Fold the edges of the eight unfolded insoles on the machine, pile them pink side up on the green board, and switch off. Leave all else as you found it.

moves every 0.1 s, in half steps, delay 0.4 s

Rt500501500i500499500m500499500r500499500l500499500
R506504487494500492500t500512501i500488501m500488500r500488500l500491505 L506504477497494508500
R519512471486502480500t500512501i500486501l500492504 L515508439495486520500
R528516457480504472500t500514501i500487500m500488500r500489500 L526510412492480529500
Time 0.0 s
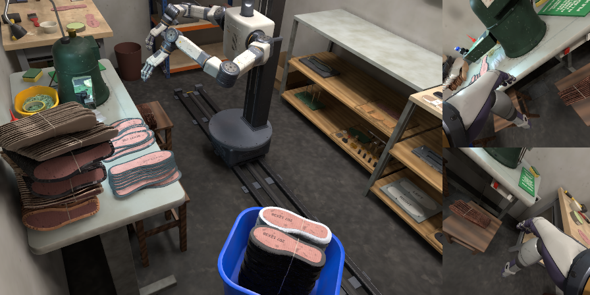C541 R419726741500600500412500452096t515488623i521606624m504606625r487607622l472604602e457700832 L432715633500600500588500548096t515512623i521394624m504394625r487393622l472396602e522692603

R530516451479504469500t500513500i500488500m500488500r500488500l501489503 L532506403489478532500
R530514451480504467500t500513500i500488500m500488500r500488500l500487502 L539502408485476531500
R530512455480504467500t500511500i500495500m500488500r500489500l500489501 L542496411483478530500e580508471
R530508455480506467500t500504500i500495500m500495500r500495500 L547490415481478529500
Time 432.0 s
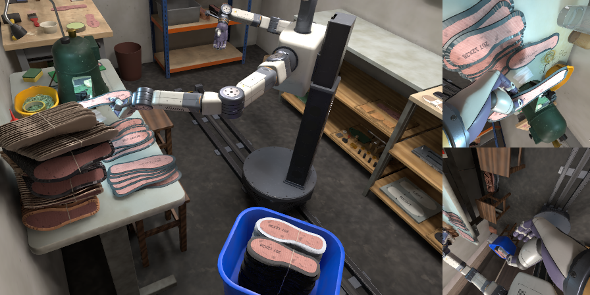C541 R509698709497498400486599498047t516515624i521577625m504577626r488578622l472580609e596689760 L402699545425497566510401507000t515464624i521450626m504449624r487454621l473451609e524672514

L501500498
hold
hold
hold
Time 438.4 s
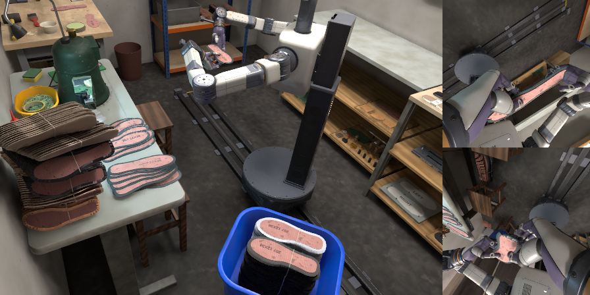C541 R507698692504498400496600498025t515525624i521565625m504564626r488563622l472567609e587690755 L510698661576497565505401490000t515464624i521449626m504449624r487454621l473451609e498679547

Rt500505500i500494500m500494500r500495500l500495500 Lt500486496r501502499
Rt500505500i500494500m500495499r500495500l500495500
Rt500505500i500494499l500495500
Rt500505500
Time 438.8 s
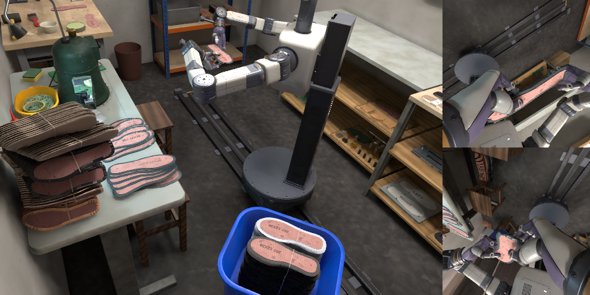C541 R507698692504498400496600497015t515529624i521560626m504557626r488557622l472561609e587690755 L510698661576497565505401490000t515464624i521449626m504449624r487454621l473451609e498679547

Rt500501500i500499500r500497500l500496500
Rt500505498i499497499m500498499r500496500l500495500
Rt501510496i499494497m500497498
Rt501513495i499493497m500496498l501498500
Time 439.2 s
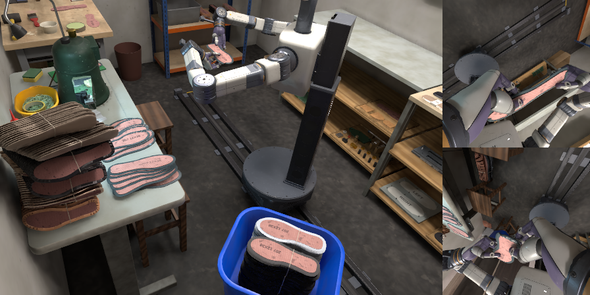C541 R507698692504498400496600497003t515534624i521553626m504551625r488551622l472555609e587690755 L510698661576497565505401489000t515464624i521449626m504449624r487453621l473451609e498679547

hold
Rm500496498
Rt501511497i499492498
Ri499492497
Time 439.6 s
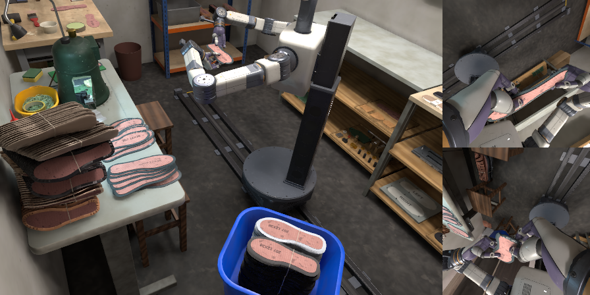C541 R507698692504498400496600497000t515536624i521552625m504551625r488547622l472549609e587690755 L510698661576497565505401489000t515464624i521449626m504449624r487453621l473451609e498679547

Rm501495498
Lr501502499
Lt500494498i499504499r500501500
Lt500501500i500499500r499500500
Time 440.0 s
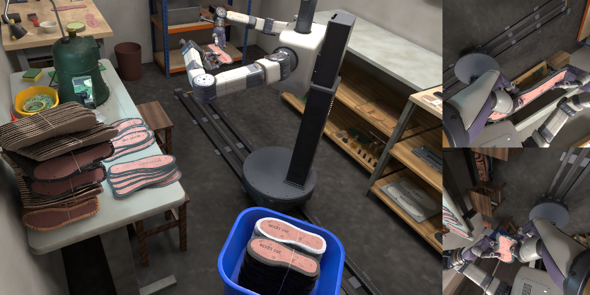C541 R507698692504498400496600498000t515537624i521551626m504551625r488547622l473549609e587690755 L510698661576497565505401490000t515464624i521449626m504449624r487453621l473451609e498679547

Lt500502500i500497501m500497500r500498500l500497500
Lt500504500i500494501m500495500r500497499l499495500
Lt500510500i501483500m500488501r500482500l500487500
Lt500517500i500476499m500487501r500478501l500477500
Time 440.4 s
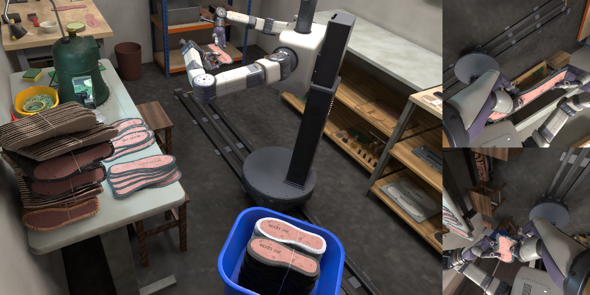C541 R507698692504498400496600498000t515536624i520551625m504551625r488547622l473549609e587690755 L510698661576497565505401489000t515464624i521449626m504449624r488453622l473451609e498679547

Lt500511499i500482498m500484501l500480500
Rt501512496i500494498m500496498 Lt500505500m500488501r501490500
Lr500494499l500494500
hold
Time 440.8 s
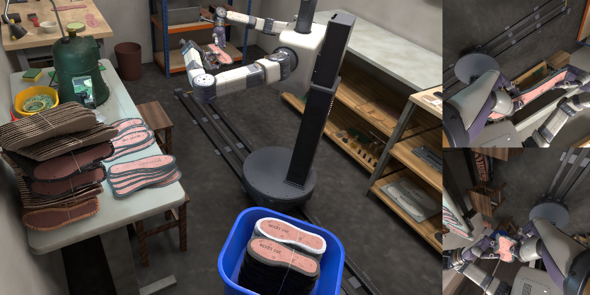C541 R507698692504498400496600498000t515536624i520551625m504551625r488547622l473549609e587690755 L510698661576497565505401490012t515470625i521443627m504443624r487447621l472445609e498679547

Lr500498500
hold
hold
Li500501500
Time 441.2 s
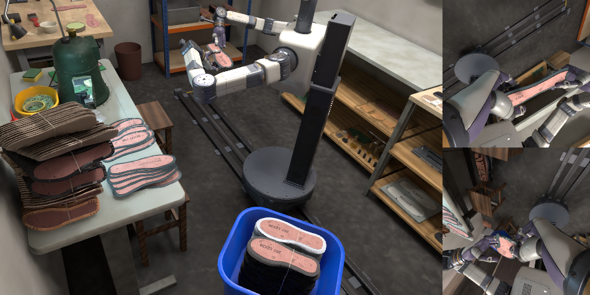C541 R507698692504498400496600498000t515536624i521551625m504551625r488547622l473549609e587690755 L510698661576497565505401489040t515481625i521426625m504427625r488428622l472425609e498679547

L487500489
L466500471
L451502453
L449502446e515492469
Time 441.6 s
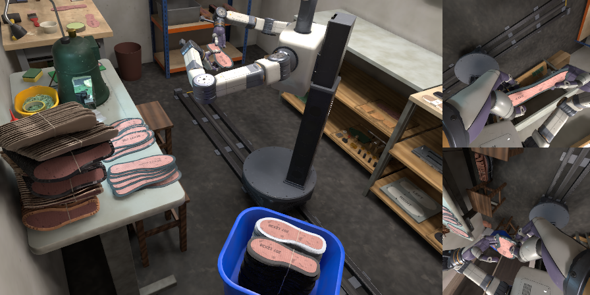C541 R507698692504498400496600498000t515536624i521551625m504551625r488547622l473549609e587690755 L510698661576497565505401490040t515481625i521425625m504426625r488425622l472423609e498679547

L455502436e520490460
L462500425e524490455
L471502412e531492447
L475500402
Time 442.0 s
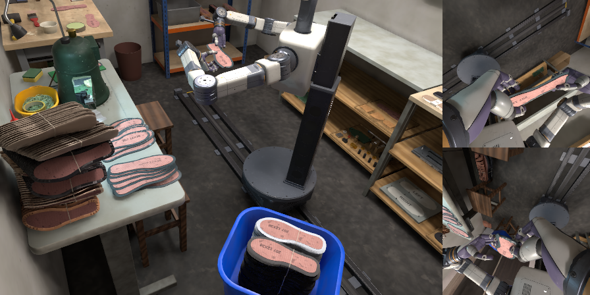C541 R507698692504498400496600498000t515536624i521551625m504551625r488547622l473549609e587690755 L503698655576497565505401490040t515481625i521426625m504426625r488425622l472423609e500678542

L477500397
L477500397
L485500423
L492500461
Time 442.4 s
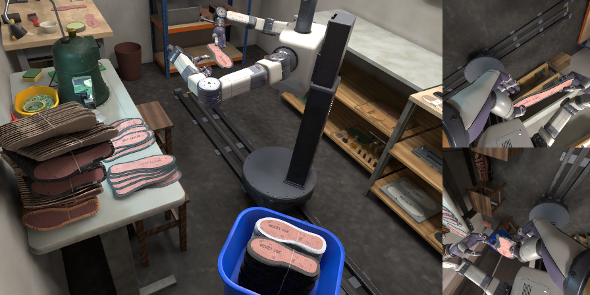C541 R507698692504498400496600498000t515536624i521551625m504551625r488547622l473549609e587690755 L497699642576497565505401490040t515481625i521426625m504426625r488425622l472423609e504677535

hold
hold
hold
hold
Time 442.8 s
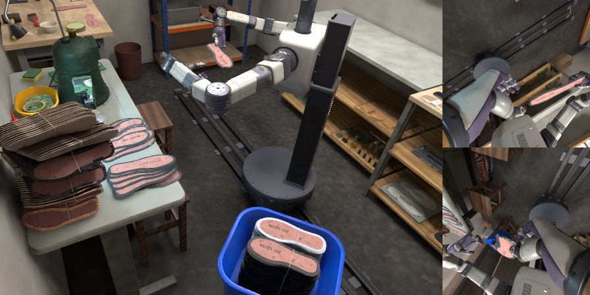C541 R507698692504498400496600498000t515536624i521551625m504551625r488547622l473549609e587690755 L492699621576497565505401489040t515481625i521426625m504426625r488425622l472423609e513675524

hold
hold
B500500501
B500501505
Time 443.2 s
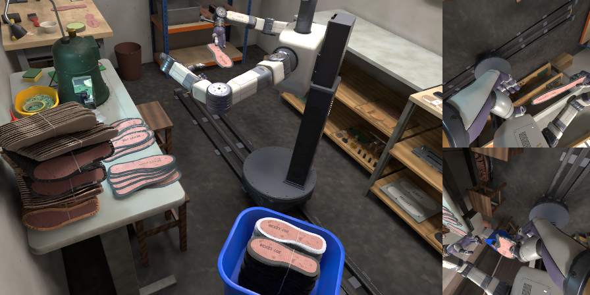C541 R507698692504498400496600498000t515536624i521551625m504551625r488547622l473549609e587690755 L492699621576497565505401489040t515481625i521426625m504426625r488425622l472423609e513675524

B499501511
B499500518
B499501523
B498502529
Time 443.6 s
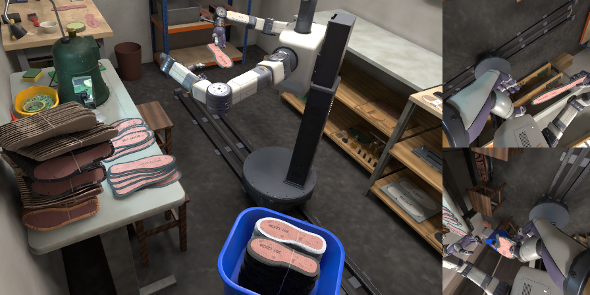C541 R507698692504498400496600497000t515536624i521551625m504551625r488547622l473549609e586690755 L492699621576497565505401490040t515481625i521426625m504426625r488425622l472423609e513675523

B497502534
B497502539
B497503545
B497504550
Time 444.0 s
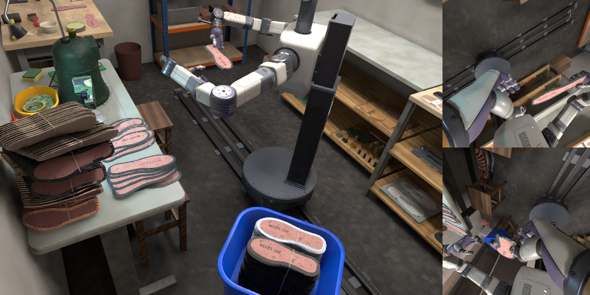C541 R504698685510498401497600497000t515536624i521551625m504551625r488547622l473549609e578690752 L493699613572497569506401490040t515481625i521426625m504426625r488425622l472423609e520675516

B496504555
B495504558
B495505563
B496506567
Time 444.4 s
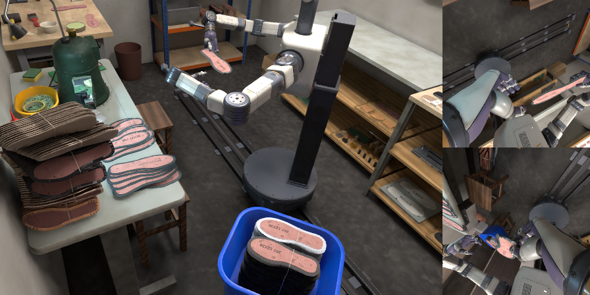C541 R498698669522498402497600497000t515536624i521551625m504551625r488547622l473549609e562690744 L496699597563497578507401491040t515481625i521426625m504426625r488425622l472423609e536675503

B495507570
B495508574
B495509576
B495509579
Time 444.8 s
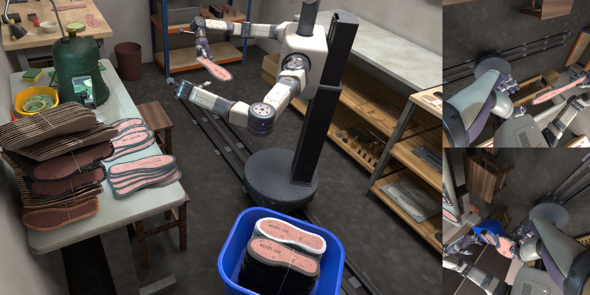C541 R493698645539498408497600496000t515536624i521551625m504551625r488547622l473549609e542690730 L504698574548497588509401492040t515481625i521426625m504426625r488425622l472423609e560675488

B496510581
R500500500 B496511583
B496512586
B498513587
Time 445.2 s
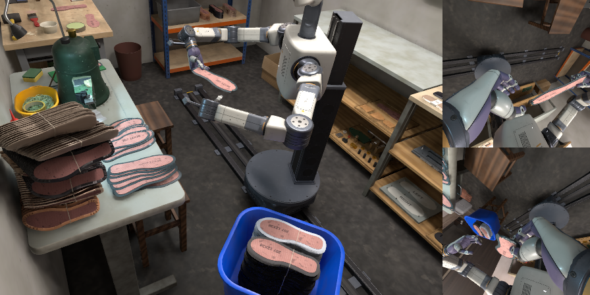C541 R492698617556498417498600496000t515536624i521551625m504551625r488547622l473549609e526690713 L516699549530497595510401494040t515481625i521426625m504426625r488425622l472423609e585675477

B499513587
B498513588
B499513589
B501513588
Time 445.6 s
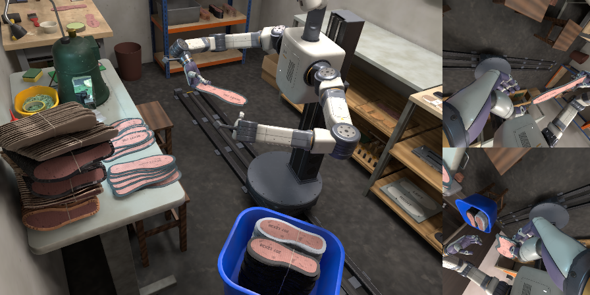C541 R498698582575498433499600496000t515536624i521551625m504551625r488547622l473549609e508690683 L538699522506497600511401497040t515481625i521426625m504426625r488425622l472423609e622675469

B502513587
B502512587
B502512586
B503511583
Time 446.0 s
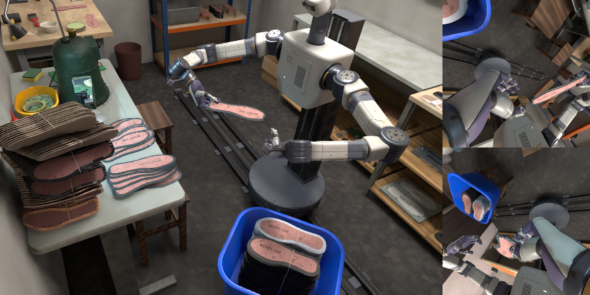C541 R515698542591498458500600496000t515536624i521551625m504551625r488547622l473549609e495690637 L571699496477497597512401500040t515481625i521426625m504426625r488425622l472423609e671675470

B505510581
B505509577
B504509575
B504508573
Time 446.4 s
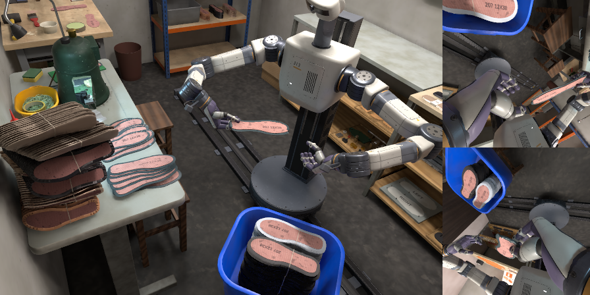C541 R534698515598498479502600496000t515536624i521551625m504551625r488547622l473549609e493690608 L599699482456497590511401502040t515481625i521426625m504426625r488425622l472423609e698675478

B505507569
B505506564
B505505561
B504505556
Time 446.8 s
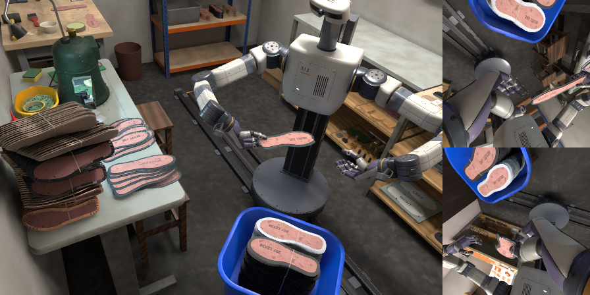C541 R562698489600498505503600497000t515536624i521551625m504551625r488547622l473549609e500690565 L633699475434497575510401505040t515481625i521426625m504426625r488425622l472423609e733675498

B503504551
B504503546
B503502542
B503502537
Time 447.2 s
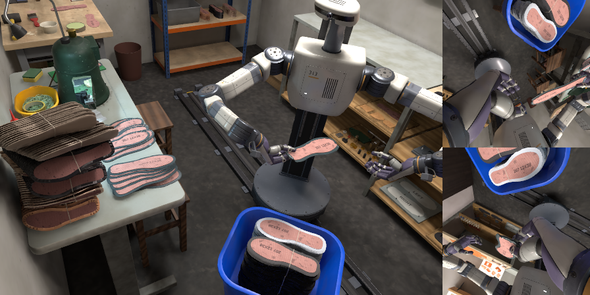C541 R586698475597498524503600497000t515536624i521551625m504551625r488547622l473549609e509690539 L658699475421497562509401507040t515481625i521426625m504426625r488425622l472423609e751675516

B502502531
B502502526
B502501520
B501500515
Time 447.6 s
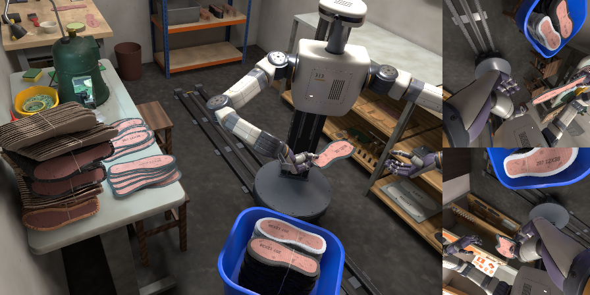C541 R601698470594498535503600497000t515536624i521551625m504551625r488547622l473549609e516690526 L673699477414497552508401508040t515481625i521426625m504426625r488425622l472423609e759675527

B500500508
hold
hold
Rt500513496i500495498
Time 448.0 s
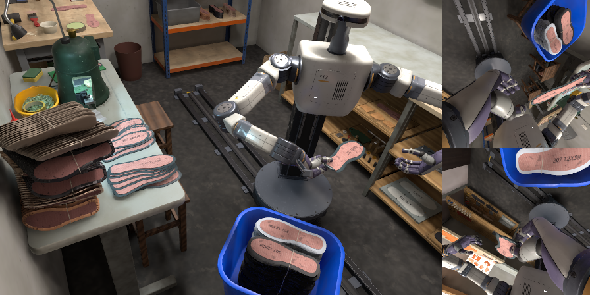C541 R613698466590498543504600498000t515536624i521551625m504551625r488547622l473549609e523690515 L683699480410497544508401509040t515481625i521426625m504426625r488425622l472423609e765675538

hold
hold
hold
R500500500500504500500
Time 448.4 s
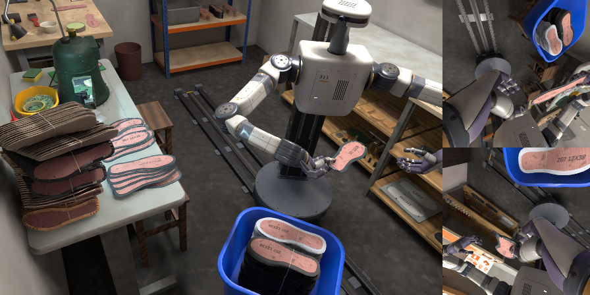C541 R614698466590498544504600498000t515536624i521551625m504551625r488547622l473549609e524690514 L684699481410497544508401509040t515481625i521426625m504426625r488425622l472423609e765675538

R494500500500524500500
R487500500500544500500
R475500500500556500500
R469500498498560499500
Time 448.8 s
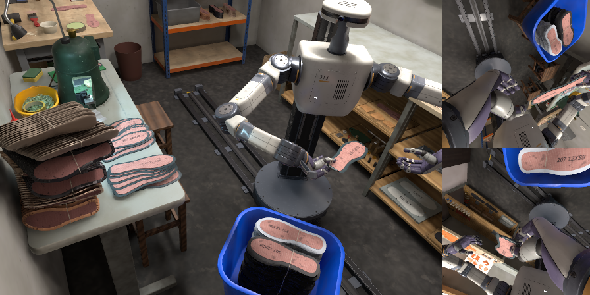C541 R614698466590498544504600498000t515537624i521551625m504551625r488547622l473549609e524690514 L684699481410497544508401509040t515481625i521426625m504426625r488425622l472423609e765675538

R460502494500560500500
R450500491500560500500
R439500492500560500500
R431500493498560499500
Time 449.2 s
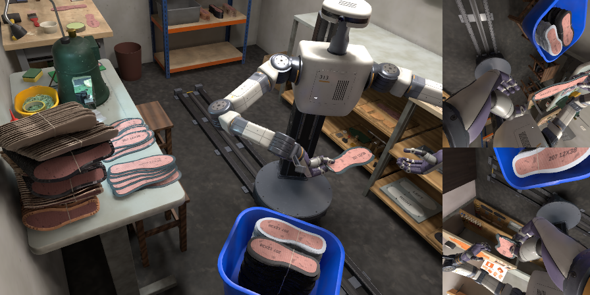C541 R611698465599498515503600497000t515537624i521551625m504551625r488547622l473549609e512690526 L684699481410497544508401509040t515481625i521426625m504426625r488425622l472423609e765675538

R420500493498560499500
R411500494500558500500
R401500497501558498500
R392500500501560498500
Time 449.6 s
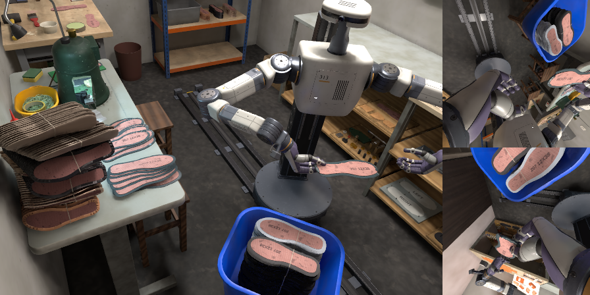C541 R600698462596498473501600495000t515537624i521551625m504551625r488547622l473549609e501686541 L684699481410497544508401509040t515481625i521426625m504426625r488425622l472423609e765675538

R384500506500562500500
R380500511500562500500
R376500516500560500500
R372500521500558500500
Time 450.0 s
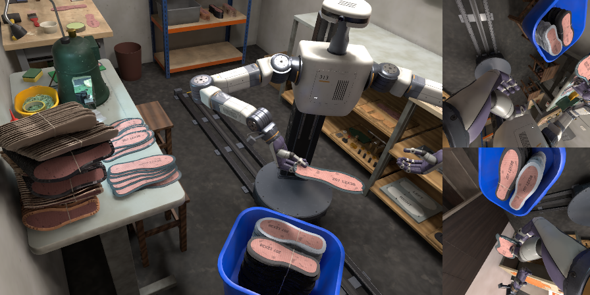C541 R581698459578497437499600495000t515537624i521551625m504551625r488547622l473549609e493679557 L684699481410497544508401509040t515481625i521426625m504426625r488425622l472423609e765675538

R372500527500558500500
R372500532500556500500
R375500537500554500500
R375500541500554500500e505466563
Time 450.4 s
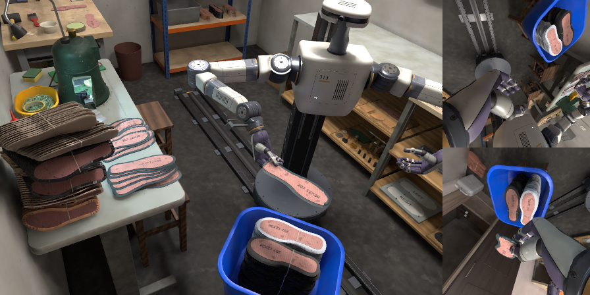C541 R556698461546497411497600495000t515537624i521551625m504551625r488547622l473549609e490671574 L684699481410497544508401509040t515481625i521426625m504426625r488425622l472423609e765675538

R378500546500552500500
R379500551498552499500
R381502556499552502500
R384500559499552502500
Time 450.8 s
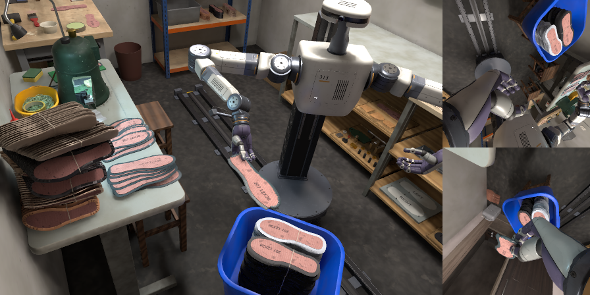C541 R529698467509498400495600497000t515537624i521551625m504551625r488547622l473549609e491662587 L684699481410497544508401509040t515481625i521426625m504426625r488425622l472423609e765675538

R387498562500550500500
R390500567500550500500
R391500574500552500500
R395500578500552500500
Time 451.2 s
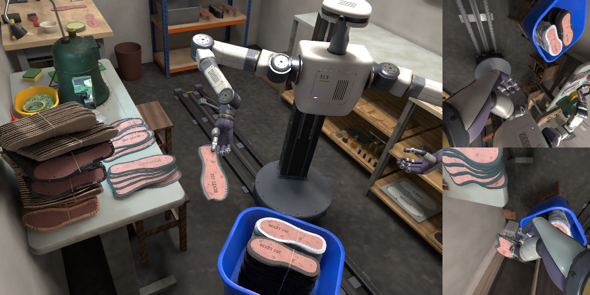C541 R503698478474497404493600498000t515537624i521551625m504551625r488547622l473549609e493656598 L684699481410497544508401509040t515481625i521426625m504426625r488425622l472423609e765675538

R400500580500552500500
R403500583500552500500
R405500590502554501500
R410500594502554501500
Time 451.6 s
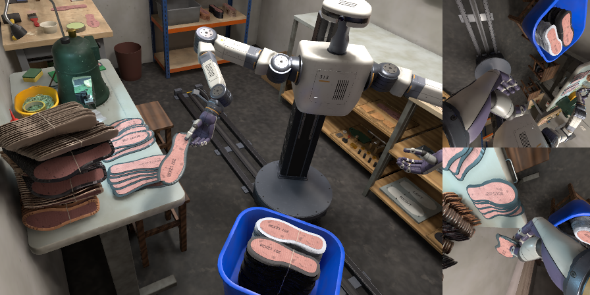C541 R482698490446497416493600500000t515537624i521551625m504551625r488547622l473549609e495653604 L684699481410497544508401509040t515481625i521426625m504426625r488425622l472423609e765675538

R415500598500556500500
R421500600499558502500
R425500601499560502500
R430500598502558501500
